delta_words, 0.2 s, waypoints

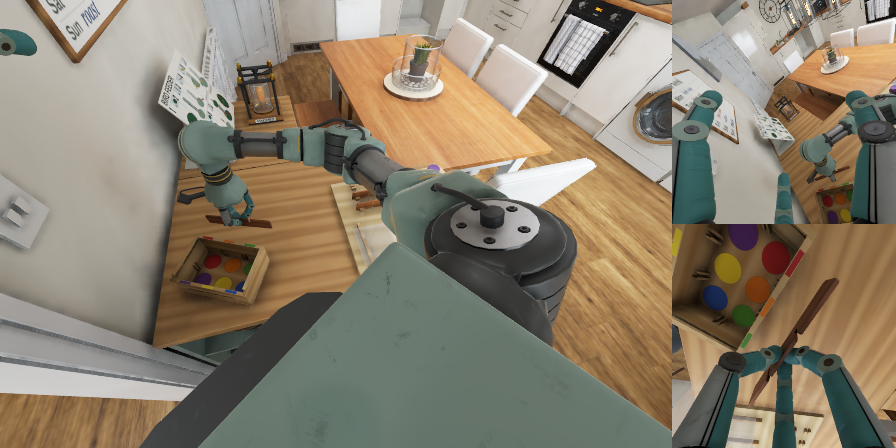R -259 547 414, -1 100 -2, 11 2 99, 0, tips 0 -10 146, 5 4 144, -6 4 144. L -232 22 271, 10 25 96, 99 6 -12, 142, tips 0 82 147, 71 -41 147, -71 -41 147. Base. Head -47 54. Camera 681, 0 81 59, 100 0 0

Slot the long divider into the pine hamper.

R left 25 down 4 near 55 tipnear 1 cw 2 close 1t500513493i487491490m514491490 L right 0 B500500500 E501500
